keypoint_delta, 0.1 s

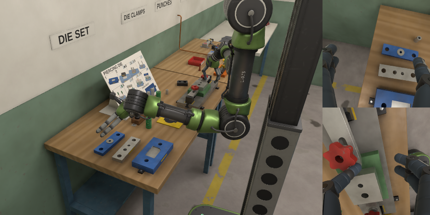R 349 765 1707, 0 100 0, 82 0 -57, 57, tips 0 -35 145, 12 39 147, -12 39 146. L -192 638 963, -63 74 23, 34 0 94, 126, tips 0 75 145, 12 -74 147, -12 -74 147. Base. Camera 869, 1 50 86, 100 -3 0

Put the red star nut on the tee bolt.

R484500513495499503506499496t500494501i500499500m500501500 L500500500499500500499501500 B500500500
